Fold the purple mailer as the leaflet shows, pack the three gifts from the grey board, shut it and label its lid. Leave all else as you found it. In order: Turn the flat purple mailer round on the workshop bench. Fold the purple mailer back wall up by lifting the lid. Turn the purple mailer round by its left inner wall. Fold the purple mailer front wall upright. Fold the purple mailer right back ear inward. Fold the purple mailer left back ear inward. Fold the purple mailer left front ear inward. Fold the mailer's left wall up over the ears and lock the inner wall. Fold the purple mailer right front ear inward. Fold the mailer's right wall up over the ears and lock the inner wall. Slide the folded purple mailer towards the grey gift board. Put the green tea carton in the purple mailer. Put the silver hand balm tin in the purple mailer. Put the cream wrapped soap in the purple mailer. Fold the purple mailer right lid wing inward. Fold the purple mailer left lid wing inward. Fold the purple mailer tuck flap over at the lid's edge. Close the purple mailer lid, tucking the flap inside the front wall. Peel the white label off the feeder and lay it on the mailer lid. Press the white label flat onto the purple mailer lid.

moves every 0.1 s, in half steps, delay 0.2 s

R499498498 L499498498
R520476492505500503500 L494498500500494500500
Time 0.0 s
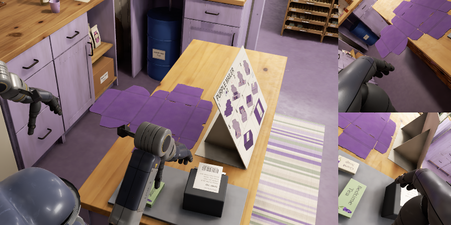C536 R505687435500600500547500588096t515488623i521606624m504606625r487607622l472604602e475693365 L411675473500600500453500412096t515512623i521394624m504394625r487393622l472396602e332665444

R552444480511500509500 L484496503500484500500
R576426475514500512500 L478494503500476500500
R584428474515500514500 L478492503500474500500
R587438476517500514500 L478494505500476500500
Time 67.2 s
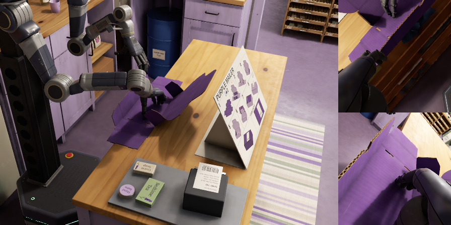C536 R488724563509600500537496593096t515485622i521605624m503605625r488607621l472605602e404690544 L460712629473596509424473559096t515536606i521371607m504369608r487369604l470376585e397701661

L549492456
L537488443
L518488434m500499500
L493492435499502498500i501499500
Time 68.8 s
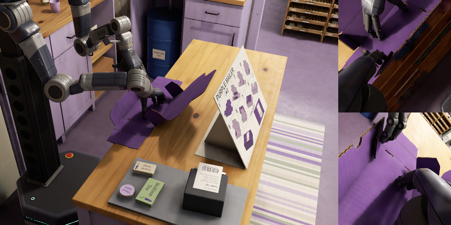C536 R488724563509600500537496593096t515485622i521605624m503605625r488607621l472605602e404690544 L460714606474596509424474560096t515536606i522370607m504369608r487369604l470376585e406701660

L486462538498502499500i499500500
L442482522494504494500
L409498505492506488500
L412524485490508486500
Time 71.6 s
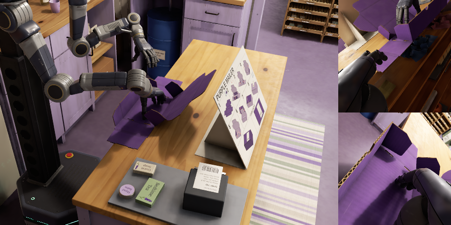C536 R488724563509600500537496593096t515485622i521605624m503605625r488607621l472605602e403690544 L474725652500593462444531577096t515536606i521370607m504369608r487369604l469376584e397701657

L518582497467514487500
L520578483472514492500
L521566473481512493500
L527536458491506497500
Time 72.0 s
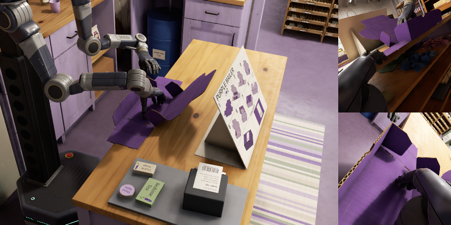C536 R488724563509600500537496593096t515485622i521605624m503605625r488607621l472605602e403690544 L478742652504577437458559569096t515536606i521370607m504369608r487369604l469376584e409701659

L526510454
L513500473
L501500491
hold
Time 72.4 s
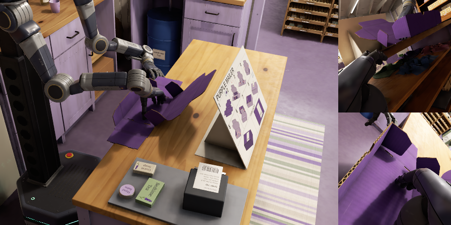C536 R488724563509600500537496593096t515485622i521605624m503605625r488607621l472605602e403690544 L484748644503573431462565566096t515536606i521370607m504369608r487369604l469376584e418699662

hold
L500500500
L500498500t500498502i500502502m500503502r500503502l501503503
L511470496502514501500t500491508i500511509m500512509r500511509l503510510
L522436491505528503500t500488510i500512510m500513510r500512510l502511511
L524416484505526503500t500490508i500512509m500512509r500511509l501512510
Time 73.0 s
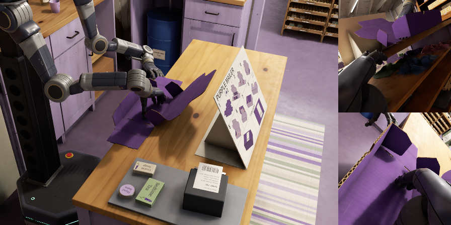C536 R488724563509600500537496593096t515485622i521605624m503605625r488607621l472605602e403690544 L484748644503573432462564567096t515536607i521371607m504370609r487370605l470377585e418699661

L517410474504514501500t500492505i500512508m500512508r500512508l499510507
L507410462502506501500i500512507m500512506r500512507l498512507
L496412453t500496502i500513506m500512504r500513505
L491418442t500495503i500513504m500511502r500512502l500510504
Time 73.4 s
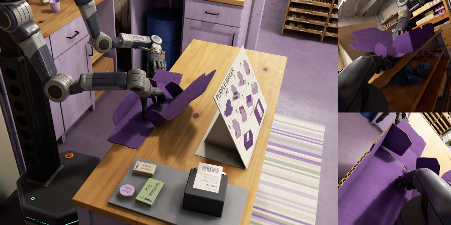C536 R488724563509600500537496593096t515484622i521605624m503605625r488607621l472605602e403690544 L488732641492575435473561574096t515523617i521386619m504387621r487385617l473395602e423698662

L487428431t500492504i500509501m500512500r500511500l500511503
L487444422t500490504i500511500m500512500r500512500
L486462421t500488503i500509499m500512500r500512500l500508501
L486476419t500489502i500510499m500512500r500513500l500506500
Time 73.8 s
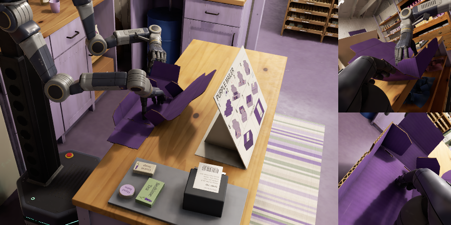C536 R488724563509600500537496593096t515485622i521605624m503605625r488607621l472605602e403690544 L487714629491576435473561575096t515517621i521404626m504402625r488401621l473409608e417699658

L486484419t500489501i500511500m500512500r500512500l500506500
L491488444t500487500i500506500m500511500r500511500l500505500
L498492480t500488500i500505500m500505500r500505500
L507498531t500488500i500503500m500503500r500504500
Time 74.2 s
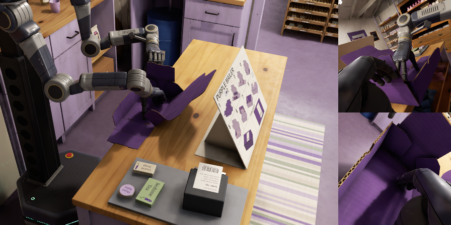C536 R488724563509600500537496593096t515485622i521605624m503605625r488607621l472605602e403690544 L484707611490575435473561575069t515502624i521419625m504418625r488417621l473419609e411700657

L516500574t500488500
L519510590t500495500i500503500m500503500
R494518500 L516524587t501486498i500508499m500505499
R492502494501500504500 L514542579t502478496i500512498m500506499
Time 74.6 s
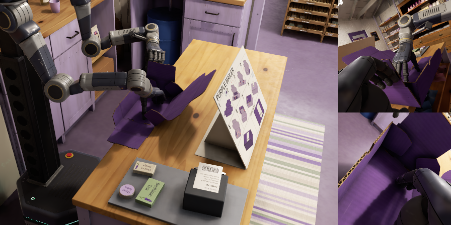C536 R488724563509600500537496593096t515485622i521605624m503605625r488607621l472605602e403690544 L485706617491575435473561574047t515487624i520425625m504424625r488424622l473422609e413700657

R490480486499502504500 L513558571t500499500i501497500m500498500
R490458480499504502500t501503501 L507542544m500496501
R488446483498502501500t501500500i500501500 L500512515
R490462488 Li500497501
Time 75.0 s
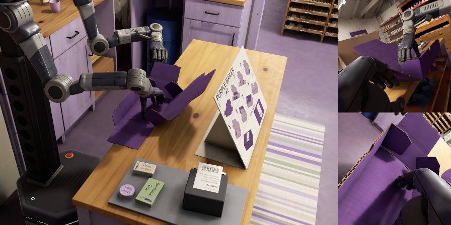C536 R487723562507600500538498593096t514488623i521605624m504606625r488607621l472605602e403690544 L489716635490575434473562574024t516470622i521433624m504429624r488424622l473422609e421699659

R494486495
hold
Lt500501500
hold
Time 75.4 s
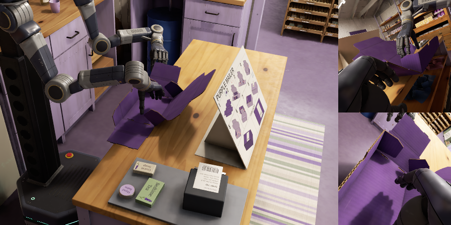C536 R486715559507600499539498592096t515488623i521605624m504606625r488607621l472605602e404689542 L489717637491575435473561574041t515481624i521425625m504425625r488424622l473422609e421698660

hold
R496498499
R493496498 L496498499
hold
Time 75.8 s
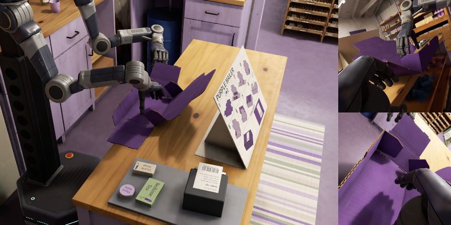C536 R486716559507600499539498592096t515488623i521605625m504606625r488607621l472605602e404689542 L489717636490575435473561574042t515482624i521425626m504425625r488424622l473422609e421698660

hold
R487456477500510500500i500498501m500499500r500497500l500499501 L500494494
R475414453500520500500t500509502i500490501m500490500r500489500l500492504 L504488486
R476414436502514499500t500511502i500488501m500488500r500487500l500491505 L505484482499500498500
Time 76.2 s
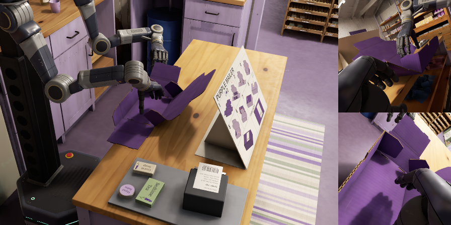C536 R485714559507600499539499592096t515488623i521605625m504606625r488607621l472605602e404689542 L489717636490575435473561574042t515482624i521425626m504425625r488424622l473422609e421698660

R487436429504504501500t500514501i500489500m500489500r500487500l500494503 L503484482
R508462429508488506500t500511500i500490500m500488500r500487500 L504488486
R526482429512476511500t499509500i500490500m500488500r500487500l500493503 L505490488
R535490431514472512500t499511500i500490500m500488500r500488500l500493503 L503490491
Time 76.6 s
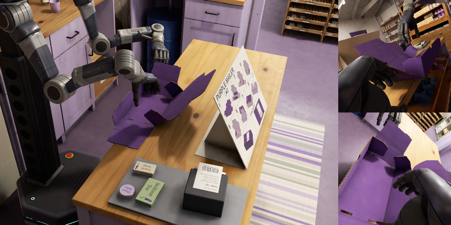C536 R482697544507600501546496589076t516501625i521591626m504593625r488591621l472596606e406686537 L490714633491575434473562574042t515482624i521425626m504425625r488424622l473422609e421698659

R531494443514474510500t500510500i500490500m500488500r500488500l500492502 L500494494
R525498457511478507500t500509500i500489500m500489500r500495500l500487501
R518506469508480506500t500509500i500494500m500495500r500495500l500489500
R506534492506488505500t500501499i500497499l500490499
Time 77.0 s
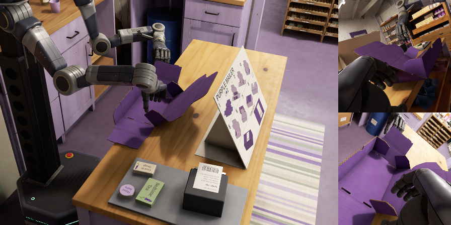C536 R489696531497599511528490596049t515513625i521577626m504577626r488575621l472587610e418670527 L491713631491575435473561574042t515482624i521425626m504425625r488424622l473422609e422698659

R497560511t501511498i500492498m500495499
R496546514t500501500i500499500m500499500l500497500
R497514509t501510498i500495499m500497499
R498500507t500499501i500503501m500501500
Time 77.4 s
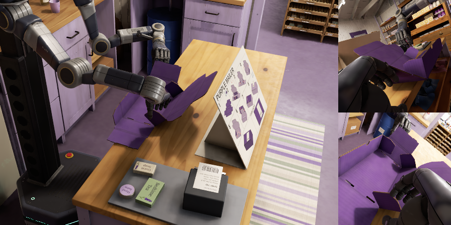C536 R491704530493599515521487597033t515522624i521569625m504571625r488572621l472574609e424661525 L491713631491575434473562574042t515482624i521425626m504425625r488424622l473422609e422698659

R498498507
R498498507
R498498507
R498498507
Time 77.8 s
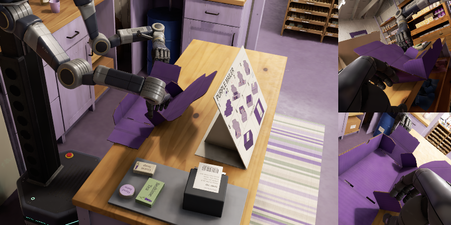C536 R491704531493599514521487597033t515523624i521571625m504571625r488572621l472574609e423663526 L491713631491575434473562574042t515482624i521425626m504425625r488424622l473422609e422698659

R498496507
R498496507
R498498507
hold
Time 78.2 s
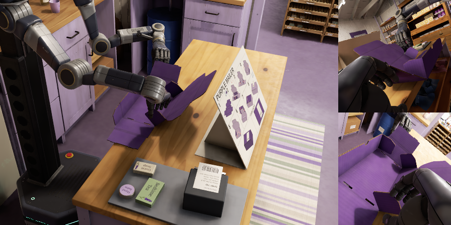C536 R492704532493599514521487597034t515522625i521571626m504571625r488572621l472574609e423663527 L491713631491575434473562574042t515482624i521425626m504425625r488424622l473422609e422698659

hold
hold
R497512509496502501500
R497526518492506502500
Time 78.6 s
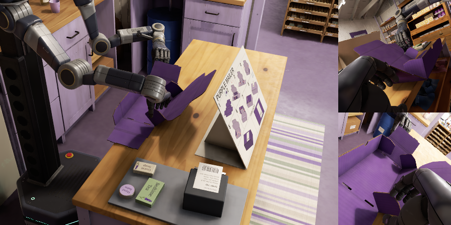C536 R492704533493599514521487597034t515522625i521571626m504571625r488572621l472574609e423664527 L491713631491575434473562574042t515482624i521425626m504425625r488424622l473422609e422698659

R498534521492508502500
R500530519494506502500
R497518511496504501500
Rr499501501
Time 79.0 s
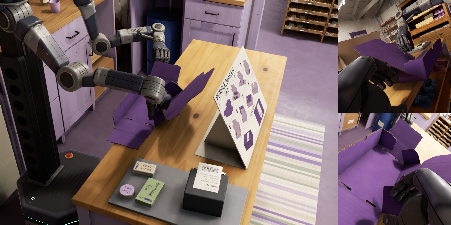C536 R492710536492599510525492596034t515522625i521571626m504571625r488571621l472574609e422668529 L491713631491575434473562574042t515482624i521425626m504425625r488424622l473422609e422698659

hold
hold
R498500501
hold
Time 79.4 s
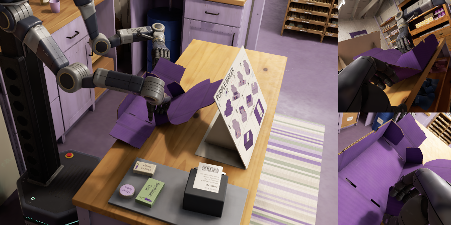C536 R492711537492599509527493596034t515522625i521571626m504571625r487572622l472574609e421669530 L491713631491575434473562574042t515482624i521425626m504425625r488424622l473422609e422698659

Rt500506500i500494500m500496500r500494499l500495500
hold
Rt500506500i500494500m500495500r501494500l500495500
Rt500505499i500494499m500495500r501495500l500495500
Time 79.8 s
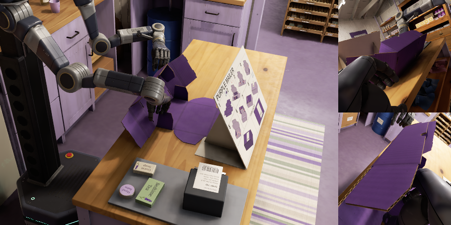C536 R492712537492599509527493596029t515525625i521568626m504570625r487569622l472571609e421669530 L491713631491575434473562574042t515482624i521425626m504425625r488424622l473422609e422698659

Rt500505500i500494500m500495500r500495500l500495500
Rt500504500i500495500m500495500r500495500l500494500
Rt500503500i500495500m500495500r500495500l501494500
Rt500505500i500494500m500495500r500495500l501494500
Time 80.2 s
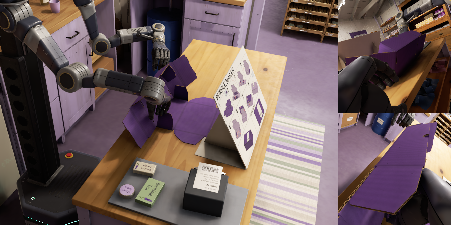C536 R492712537492599509527493596016t515531624i521561626m504563625r488562621l472565609e421669530 L491713631491575434473562574042t515482624i521425626m504425625r488424622l473422609e422698659

Ri500494500m500495500r500495500l500494500
Rt500505500i500494500m500495500r500495500l500495500
Rt500505500i500495500m500495500r500495500l500495500
Rt499505500m500495500r500496500
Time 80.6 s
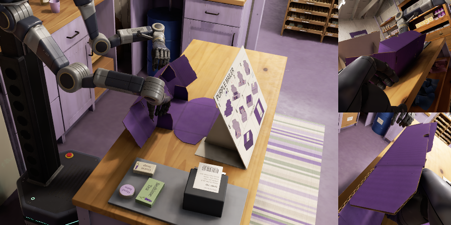C536 R492712537492599509527493596004t516536625i521554626m504557625r488556622l472557609e421669530 L491713631491575434473562574042t515482624i521425626m504425625r488424622l473422609e422698659

Rt499505500m500496500r500497500
Rt500507498i500496498m500498499
Rt502516494i499491496m500496498
Rt502514494
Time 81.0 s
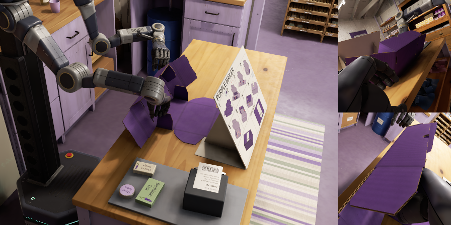C536 R492711537492599509527493596000t515541625i521552626m504552625r488551622l472553609e421669530 L491713631491575434473562574042t515482624i521425626m504425625r488424622l473422609e422698659

Rt501505498i500496499m500499500
Rt501502499i500497499
hold
Ri500497499
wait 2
R494498502499500496500
R487500504495498483500
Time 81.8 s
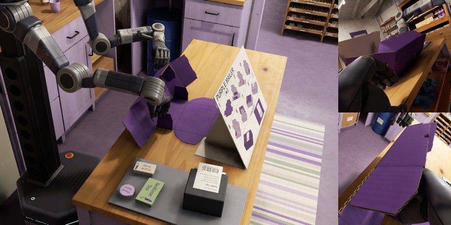C536 R492712537492599509527493596000t515542624i521552626m504551625r488551622l472553609e421669530 L491713631491575434473562574042t515482624i521425626m504425625r488424622l473422609e422698659

R477504507489498472500
R473504508489500470500
R473504508489500470500
R476508509488500468500
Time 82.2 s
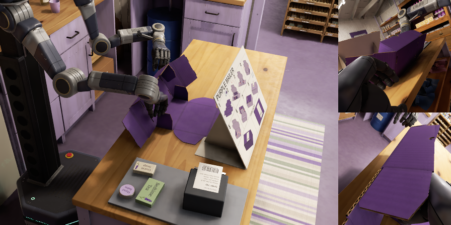C536 R490712538504600505525495597000t515542624i522552626m504551625r488551622l472553609e414677532 L491713631491575434473562574042t515482624i521425626m504425625r488424622l473422609e422698659

R478510509488500468500
R478510509489500470500
R477514507489500470500
R479516506489498470500
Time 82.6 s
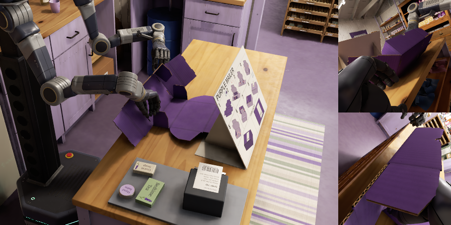C536 R486713539528596496524497597000t515542624i522552626m504551625r488551622l472553609e401689537 L491713631491575434473562574042t515482624i521425626m504425625r488424622l473422609e422698659

R483512505490498474500
R489506504495500485500
hold
hold
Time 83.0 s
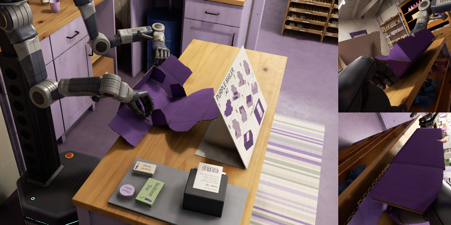C536 R482716540548587488523500597000t515542624i522552626m504551625r488551622l472553609e388696544 L491713631491575434473562574042t515482624i521425626m504425625r488424622l473422609e422698659

R500498500500500500500 L503446524508506500500
Rt501499500i500501500m500504501r500504501l499503500 L507392542518510499500e556480527
Rt500488501i500512501m499514502r499514501l498512501 L506382525528516496500e562474540
Rt501480501i500520500m500523500r500519500l499521501 L501392491533520492500e565468547
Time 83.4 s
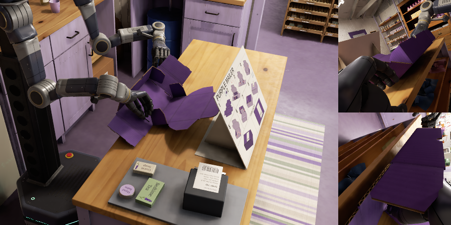C536 R482716540550586488524500597000t515542624i522552626m504551625r488551622l472553609e387697544 L492708633490576436475560576042t515482624i521425626m504425625r488424622l473422609e424698659

Rt500478500i499521499m500518500r500520499l501520500 L502402439538526488500e570460545
Ri499514499m500512499l502513499 L501418395543532485500e582446536
R498500499r500508500l501506499 L499454373541532483500e580440524
L498486363533528484500e570442502
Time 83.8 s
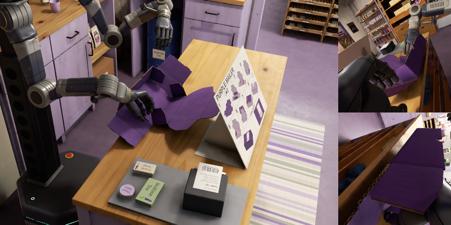C536 R482716541550586488524500597031t515524625i521569626m504571626r487569622l471572610e387697544 L493684632487591460491539591042t515482624i521425626m504425625r488424622l473422609e438691669

Rm500501500 L495506359526524484500e561452467
L493516360522522483500
L492526371516518485500
L491536390511514488500
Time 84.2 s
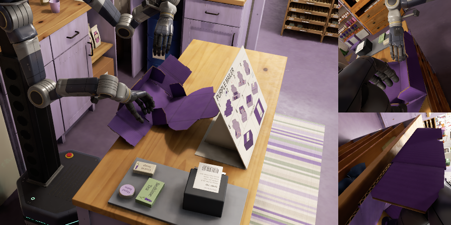C536 R482716540550586488524500597044t515517624i521576625m504576625r487576622l472578610e387697544 L494679604493599489515512598042t515482624i521425626m504425625r488424622l473422609e455678669

L489556424504508493500
L490578453
L492592475
L495596489
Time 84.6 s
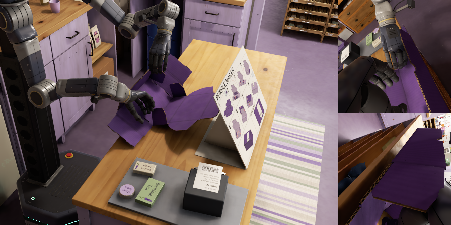C536 R482716540550586488524500597044t515517624i521576626m504576625r487577622l472578610e387697544 L493688581501600500526500597042t515482624i521425626m504425625r488424622l473422609e459674656

L494586495
L496570499
L494554502499500496500
L491542505498500494500
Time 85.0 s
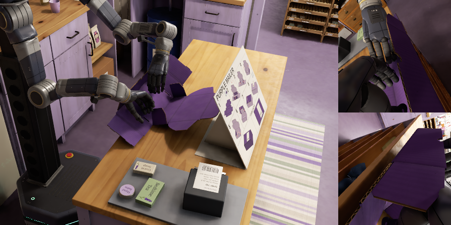C536 R482716540550586488524500597044t515517624i521576626m504576625r487577622l472578610e387697544 L492708577501600499526500597042t515482624i521425626m504425625r488424622l473422609e453681655

R499498502 L489530505495500491500
R499498504 L487526506495500489500
R500498506 L489526505496500489500
L491526505497500490500
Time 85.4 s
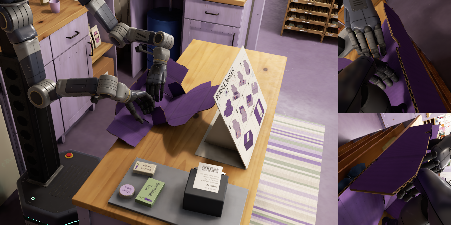C536 R482716540550586488524500597044t515517624i521576626m504576625r487577622l472578610e387697544 L490718577505600498526501596042t515482624i521425626m504425625r488424622l473422609e447686657

R499500504 L490522503496500493500
R499500504 L490520503496500493500
L493514504
R501500502
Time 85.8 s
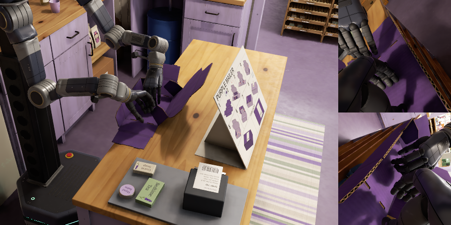C536 R482716541550586488524500597044t515517624i521576626m504576625r487577622l472578610e387697545 L489723578512599494526502596042t515482624i521425625m504425625r488424622l473422609e441690659

hold
Lt502500501
hold
hold
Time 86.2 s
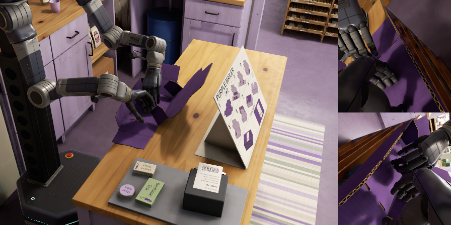C536 R482716542550586488524500597044t515517624i521576626m504576625r487577622l472578610e387697545 L488723578515599493526503597042t514482624i520425625m504425625r488424622l473422609e440690660

Lt503500501
Li501500500
R502498499
hold
hold
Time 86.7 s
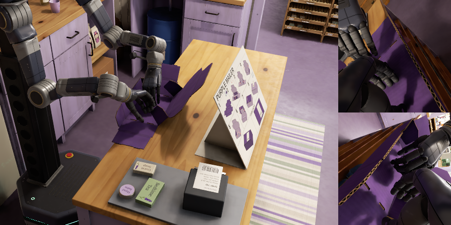C536 R483716542550586488524500597044t515517624i521576625m504576625r487577622l472578610e387697545 L489723578515599494526502597041t514481625i521425625m504425625r488424622l473422609e440690660

Lt503501500
R488484502 L496518501
R471452502 L497522503t504501500
R462438505503502503500 L497524503
R463446509507506510500
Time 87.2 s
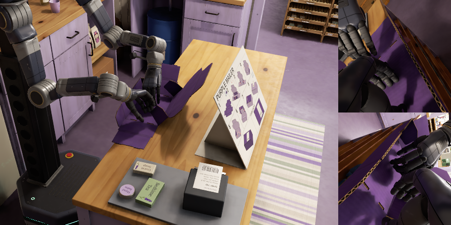C536 R482715542550586488524500597044t515517624i521576626m504576625r487577622l472578610e387697545 L489723578515599494526502597042t514482624i521425625m504425625r488424622l473422609e440690660

R469456514515516523500 Lt504500501
R475462514528526536500 Li500499500
R478466511536534543500
R480472510539538545500
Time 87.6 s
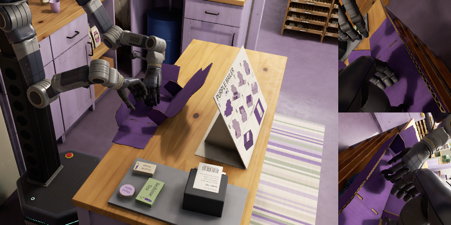C536 R473703544542590490530496595044t515517624i521576626m504576625r487577622l472578610e388697544 L489723578515599494526502596042t514482624i521425625m504425625r488424622l473422609e440690660

R478478511539542545500
R474482512538546543500
R469486516531548532500 Lt505500501
R461492522523552520500
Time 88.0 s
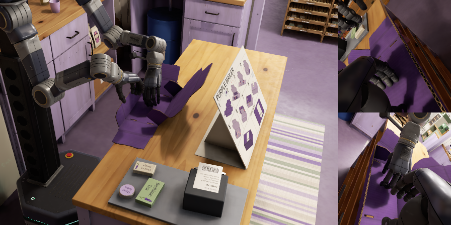C536 R467697547510599511559485580044t515517624i521576626m504576625r487577622l472578610e393694542 L489723578515599494526502596042t514482624i521425625m504425625r488424622l473422609e441690660

R454504533512556507500
R449518547500556494500
R450526557492556486500 Li499499501
R457530559488552481500
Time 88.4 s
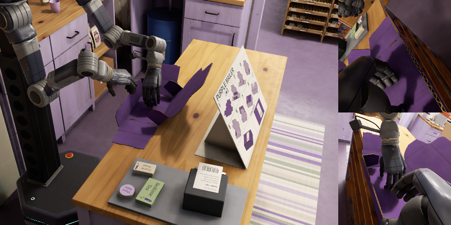C536 R458695552502596527587485547044t515517624i521576626m504576625r487577622l472578610e383699550 L489723578515599494526501596042t515482625i521425625m504425625r488424622l473422609e441690660

R463534555487548479500
R473542548488546481500 L497524503
R485552540487542479500e372438552
R503562530486536481500e419446562
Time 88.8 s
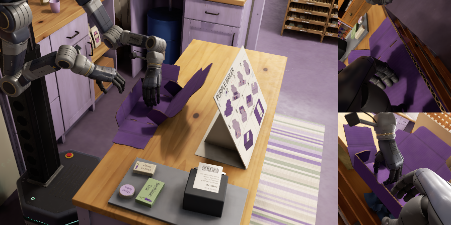C536 R449702564524596514596475511044t515517624i521576626m504576625r487577622l472578610e348698568 L489723578515599494527502596041t514481625i521425626m504425625r488424622l473422609e441690660

R523572520487528485500e471466563 Lt506500500
R536556508490516488500e509492543
R538520495e528514510
R536496487 Li501499500
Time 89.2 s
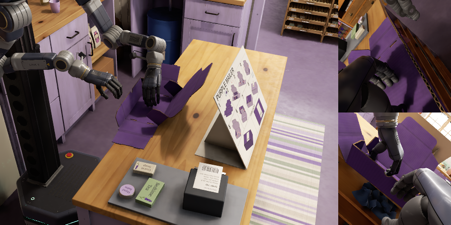C536 R450715571538592496592462487044t515517624i521576626m504576625r487577622l472578610e330688580 L488723578516599494526502596041t514481625i521425626m504425625r488424622l473422609e441690660

R531492486 Lt507501500
R526494490
R522496491 Li500499500
R515496493m500503500
